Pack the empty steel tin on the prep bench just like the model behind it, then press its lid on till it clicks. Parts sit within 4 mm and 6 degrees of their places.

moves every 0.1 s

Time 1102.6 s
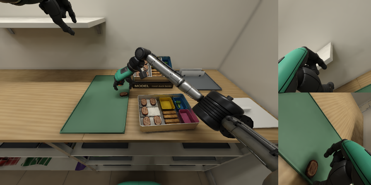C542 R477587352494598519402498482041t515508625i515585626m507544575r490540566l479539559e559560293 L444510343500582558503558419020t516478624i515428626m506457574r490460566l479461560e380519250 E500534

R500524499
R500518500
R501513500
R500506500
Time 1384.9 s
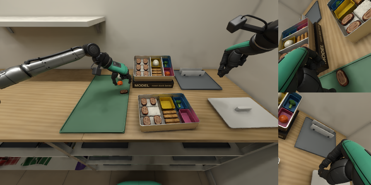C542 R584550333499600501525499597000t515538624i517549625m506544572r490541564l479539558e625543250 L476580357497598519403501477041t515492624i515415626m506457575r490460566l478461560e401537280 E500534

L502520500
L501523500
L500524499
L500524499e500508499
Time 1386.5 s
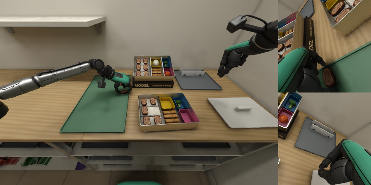C542 R584550333499600501525499597000t515538624i517549625m506544572r490541564l479539558e625543250 L476595357497598519403502477036t515488624i515418626m506457575r490460566l478461560e402542280 E500534

Lt500496500i500504500
Lt500496500i500505500
Li500505500
Lt500496500i500500499
Lt501496500i500499500
Lt501499500i500503500m500500499
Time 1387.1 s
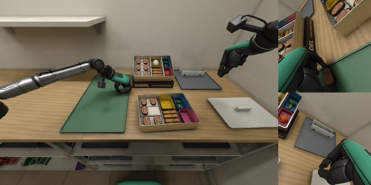C542 R584550333499600501525499597000t515538624i517549625m506544572r490541564l479539558e625543250 L476595357497598519403502477032t514485624i515420625m506457575r490460566l478461560e402542280 E500534

Lt501499500m500500498r500500498l501500499
Ll501500498
Lt500498500i500504500m500500498
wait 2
Lt501497500r500499499
hold
L499498500
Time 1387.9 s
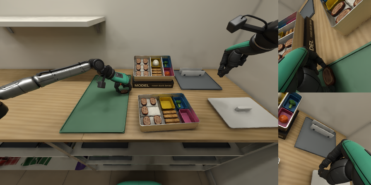C542 R584550333499600501525499597000t515538624i517549625m506544572r490541564l479539558e624543250 L476595357497598519403502477030t515485625i515423626m506457572r490459563l479461558e402542280 E500534

L500492500
L500484500i500504499
L500476500t500497499
L500472500500500501500i500503500
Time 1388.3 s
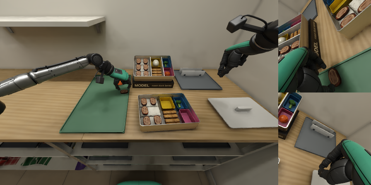C542 R584550333499600501525499597000t515538624i517549625m506544572r490541564l479539558e625543250 L476588357497598519403502477025t515482624i515427625m506457572r490459563l479461558e401541280 E500534

L500472500t500498500
L501481500t500496500i500504500m500500503r500501503l500500502
Li500505500
Lt500496500i500505500
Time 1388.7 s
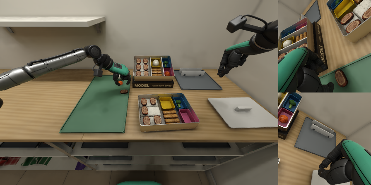C542 R584550333499600501525499597000t515538624i517549625m506544572r490541564l479539558e624543250 L477581357497598519403501477019t515478624i515430625m506457574r490460566l479461559e402538281 E500534

Lt500497500i500505500
Lt499497500i500505500
Lt499497500i500505500
Lt499496500i500505500
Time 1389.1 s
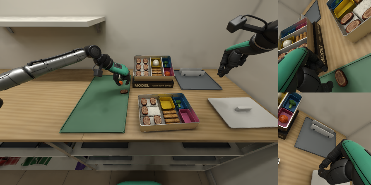C542 R584550333499600501525499597000t515538624i517549625m506544572r490541564l479539558e624543250 L477581357497598519403501477013t515475624i515436626m506457574r490460566l479461560e402538281 E500534

Lt500496500i500506500
L500499500t500496500i500506500
L500497500t501496500i501506500
L500493500t500496500i501506500
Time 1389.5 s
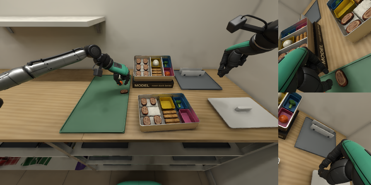C542 R584550333499600501525499597000t515538624i517549625m506544572r490541564l479539558e625543250 L477581357497598519403501477005t515470624i516443626m506457574r490460566l479461560e402538281 E500534

L500489500t500496500i501506500
L500486499t500498500i500503500
L499493499500501500500t500505500i499488499
L498503500500502500500t500511500i499482499
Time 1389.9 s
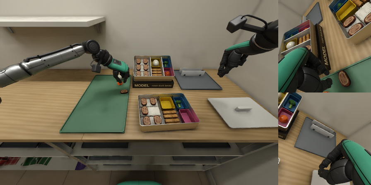C542 R584550333499600501525499597000t515538624i517549625m506544572r490541564l479539558e624543250 L476577357497598519402501478006t515470624i516442626m506457574r490460566l479461560e402536281 E500534

L498508500t500516500i499477499
Lt500518500i499479499
Lt500515500i499484500
Lt500509500i500491500
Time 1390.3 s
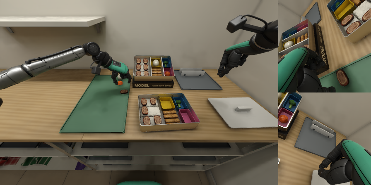C542 R584550333499600501525499597000t515538624i517549625m506544572r490541564l479539558e625543250 L476579357497598519402501479038t515490624i515417625m506457575r490460566l479461560e402537281 E500534

hold
hold
hold
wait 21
L501506500
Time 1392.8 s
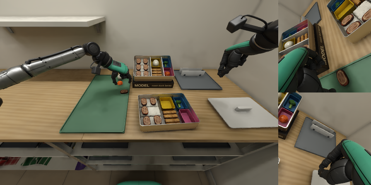C542 R584550333499600501525499597000t515538624i517549625m506544572r490541564l479539558e625543250 L476579357497598519402501479041t515492624i515415625m506457575r490460566l479461560e402537281 E500534

L502514501500500499500
L502521501
L501523500
L500524499
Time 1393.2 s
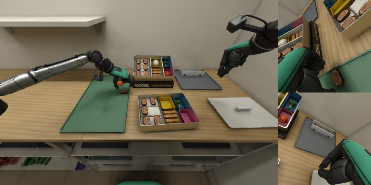C542 R584550333499600501525499597000t515538624i517549625m506544572r490541564l479539558e625543250 L477588357498598519402502479041t515492624i515415625m506457575r490460566l479461560e402541281 E500534

L500522499e500506499
L500518500
L500513500
hold
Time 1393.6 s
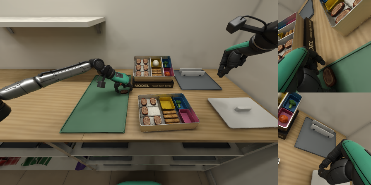C542 R584550333499600501525499597000t515538624i517549625m506544572r490541564l479539558e625543250 L477595357498598519402502479041t515492624i515415625m506457575r490460566l479461560e402544281 E500534

hold
L500500500
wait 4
Lt500494500i500504500
Li500505500
Li500505500
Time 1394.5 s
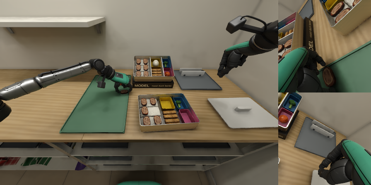C542 R584550333499600501525499597000t515538624i517549625m506544572r490541564l479539558e625543250 L477595357497598519402502479036t514489624i515419625m506457575r490460566l479461560e402544281 E500534

Lt501496500i500505500
Lt501496500i500505500
Li500505500
Lt500496500i500499500
Lt500499500i500501500
Lt500498500i500502500m500500499r500500499l500500499
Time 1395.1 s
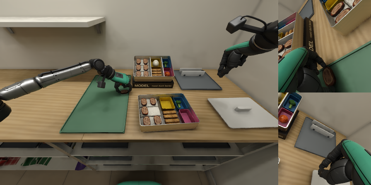C542 R584550333499600501525499597000t515538624i517549625m506544572r490541564l479539558e625543250 L477595357498598519402502479032t515486624i515423626m506457574r490460566l479461559e402544281 E500534

Li500504500m500500498r500499498
Lm500500497l500500498
hold
Lt500497500r500500499
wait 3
L500495500
L500488500
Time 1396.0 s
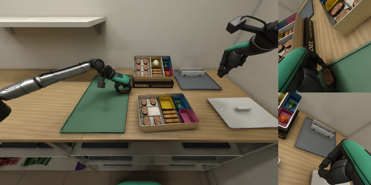C542 R584550333499600501525499597000t515538624i517549625m506544572r490541564l479539558e625543250 L477594357498598519402502479030t515486624i515424626m506457572r490459564l478461558e402544281 E500534

L500478500i500503500
L500473500500500501500t500497500i500503500
L500471500
L500477500t500497500i500504500m500500503r500500502l500500502
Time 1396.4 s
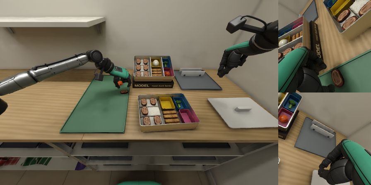C542 R584550333499600501525499597000t515538624i517549625m506544572r490541564l479539558e625543250 L477584357497598519402501479026t515483624i515427626m506457571r490459564l478461558e402540281 E500534

L500488500t500495500i500506500
Lt500495500
Lt500495500i500506500
Lt500495500i500506500
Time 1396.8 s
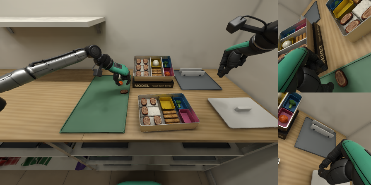C542 R584550333499600501525499597000t515538624i517549625m506544572r490541564l479539558e625543250 L477581357497598519402501479018t515478625i515433626m506457574r490459566l478461559e402539281 E500534

Lt500495500i500506500
Lt500495500i500506500
Lt500495500i500506500
Lt500495500i501506500
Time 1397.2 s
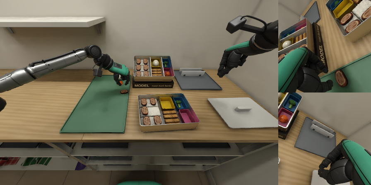C542 R584550333499600501525499597000t515538624i517549625m506544572r490541564l479539558e625543250 L477581357497598519402501479008t515472625i516440626m506457574r490459566l478461559e402539281 E500534

L499498500t500502500i499492500
L498494500500502500500t500509500i499485500
L497491500t500515500i499480500
Lt500517500i500481500
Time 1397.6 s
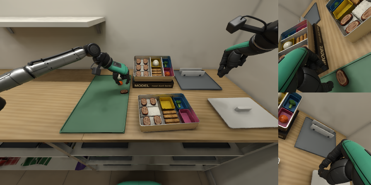C542 R584550333499600501525499597000t515538624i517549625m506544572r490541564l479539558e625543250 L476580357497598519402501480020t515478625i515429626m506457574r490459566l478461559e402539281 E500534

Lt500514499i500486499
hold
Lt500504500
hold
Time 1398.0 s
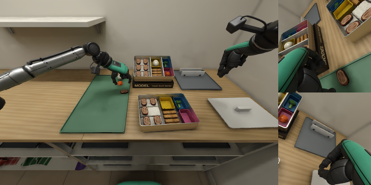C542 R584550333499600501525499597000t515538624i517549625m506544572r490541564l479539558e625543250 L476579357497598519402501480041t515492624i515415625m506457574r490459566l478461559e402538281 E500534

hold
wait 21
L501500499
L502506500
L503513500500500499500
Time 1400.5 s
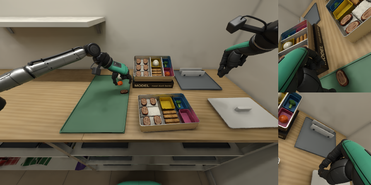C542 R584550333499600501525499597000t515538624i517549625m506544572r490541564l479539558e625543250 L476581358497598519402501480041t515492625i515415625m506457574r490459566l478461559e402539281 E500534

L502520500
L501523499
L500524499
L500523500
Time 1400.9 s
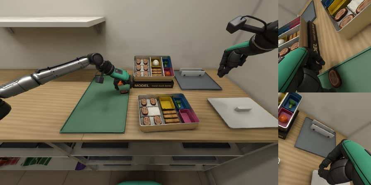C542 R584550333499600501525499597000t515538624i517549625m506544572r490541564l479539558e625543250 L477590357498598519402502480041t515492625i515415625m506457574r490459566l478461559e402543281 E500534

L500518500
L500513500
hold
L500502500
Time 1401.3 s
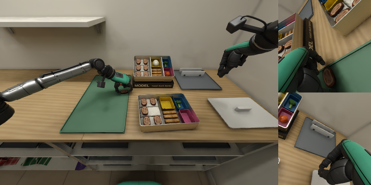C542 R584550333499600501525499597000t515538624i517549625m506544572r490541564l479539558e625543250 L477595358498598519402502480041t515492625i515415625m506457574r490459566l478461559e403546281 E500534

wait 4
Lt500498500i500503500
Lt500495500i500506500
hold
Li500505500
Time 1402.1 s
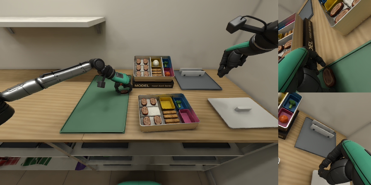C542 R584550333499600501525499597000t515538624i517549625m506544572r490541564l479539558e625543250 L477595358498598519402502480036t514490625i515420625m506457574r490459566l478461559e403545281 E500534

Lt501496500i500505500
Li500505500
Lt501496500i500505500
Lt500496500i500499500
Lt500495500
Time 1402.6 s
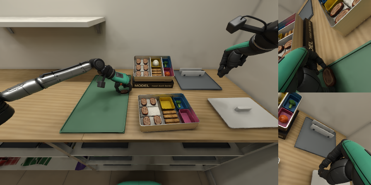C542 R584550333499600501525499597000t515538624i517549625m506544572r490541564l479539558e625543250 L477595358498598519402502480032t515487625i515424625m506457574r490459566l478461559e403545281 E500534

Lt500498500i500502500
Lm500500498r500500499l501500499
hold
Li500503500m500500498r500500498l501500498
Lt501498500
Lt501497500m500500499
Li501503500
hold
L499496500
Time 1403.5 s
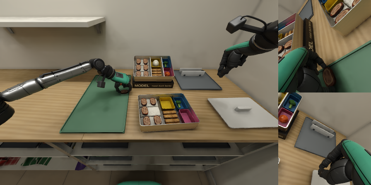C542 R584550333499600501525499597000t515538624i517549625m506544572r490541564l479539558e625543250 L477595358498598519402502480031t515487625i515425626m506457572r490460564l479461557e403545281 E500534

L499490500e499492501
L500480500
L500473500500500501500t500497500i500503500
L501471500
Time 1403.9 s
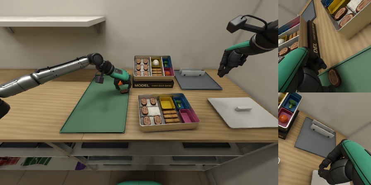C542 R584550333499600501525499597000t515538624i517549625m506544572r490541564l479539558e625543250 L477588357498598519402502480027t515484625i516428625m506457572r490460564l479461557e402542281 E500534

L501473500500500501500i499501500m500500503r500500502l500500502
L501482499500499501500t500495500i500505500
Lt500494500i500505500
Li500506500
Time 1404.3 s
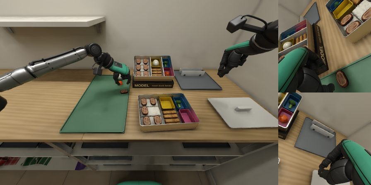C542 R584550333499600501525499597000t515538624i517549625m506544572r490541564l479539558e624543250 L477580357496598519402500480020t515480625i515432626m506457574r490460566l479461559e403539281 E500534

Lt500495500i500506500
L500499500t500495500i500506500
Lt499495500i500506500
Lt499494500i500506500
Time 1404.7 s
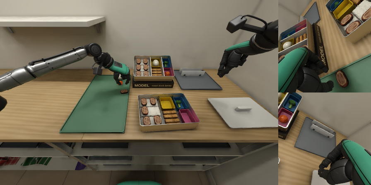C542 R584550333499600501525499597000t515538624i517549625m506544572r490541564l479539558e625543250 L477580357496598519402500480011t515474625i516439626m506457574r490459566l479461559e403539281 E500534

Lt500494500i501506500
Lt500494500i501506500
L499499500t500502500i499491500
L497497500t500510500i499484500
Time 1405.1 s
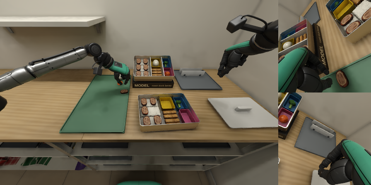C542 R584550333499600501525499597000t515538624i517549625m506544572r490541564l479539558e625543250 L477580357496598519402500480003t515468625i516443626m506457574r490459566l479461559e403539281 E500534

L496496500t500516499i499479499
Lt500518499i499480499
Lt500515500i500485500
Li500491500
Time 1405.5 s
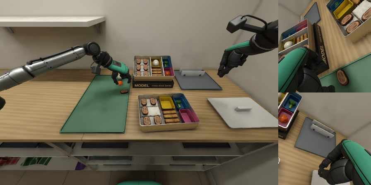C542 R584550333499600501525499597000t515538624i517549625m506544572r490541564l479539558e625543250 L476579357496598519402501480035t515487624i515418625m506457574r490459566l479461559e402538281 E500534

hold
hold
hold
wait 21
L500506499500500498500
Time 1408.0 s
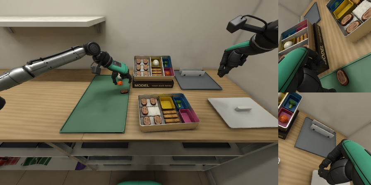C542 R584550333499600501525499597000t515538624i517549625m506544572r490541564l479539558e625543250 L476579357497598519402501480041t515492625i515415625m506457574r490459566l479461559e402538281 E500534

L500513498
L500520499500500498500
L500522500
L500525500
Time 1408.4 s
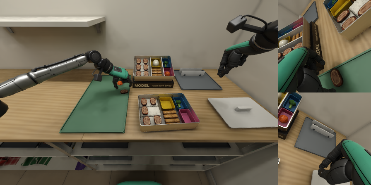C542 R584550333499600501525499597000t515538624i517549625m506544572r490541564l479539558e625543250 L476587357499598519402503480041t515492625i515415625m506457574r490459566l479461559e402542280 E500534

L500523499
L500519499
L500512500
L500506500
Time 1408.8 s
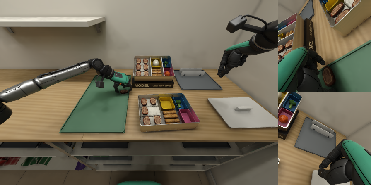C542 R584550333499600501525499597000t515538624i517549625m506544572r490541564l479539558e625543250 L476595357499598519402503479041t515492625i515415625m506457574r490459566l479461559e402546280 E500534

hold
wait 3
Lt501498500i500502500
Lt501495500i500505500
hold
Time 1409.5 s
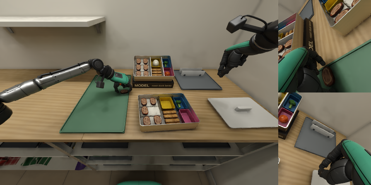C542 R584550333499600501525499597000t515538624i517549625m506544572r490541564l479539558e625543250 L476595357499598519402503480039t514491625i515418625m506457574r490459566l479461559e402546280 E500534

Lt501496500i500505500
Lt501496500i500505500
Li500505500
Lt501496500i500505500
Lt501496500i500505500
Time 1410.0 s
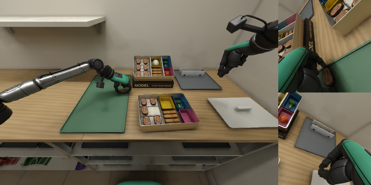C542 R584550333499600501525499597000t515538624i517549625m506544572r490541564l479539558e624543250 L476595357499598519402503480034t514489625i515423626m506457574r490459566l479461559e402546280 E500534

Lt500496500i500505500
Lt500495500i500506500
Lt501500500i500501500
Lt501498500i501503500m500500499
Lm500500498r500500499l500500499
Li500504499r500500498
Lm500500498l500499498
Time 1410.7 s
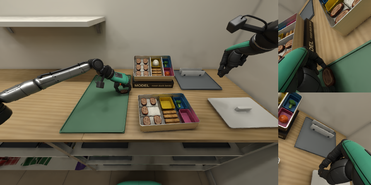C542 R584550333499600501525499597000t515538624i517549625m506544572r490541564l479539558e624543250 L476595357499598520402503480030t515486625i515425626m506457573r490459564l479461558e402546280 E500534

hold
hold
hold
L500495500
L500488500500499501500e500491502
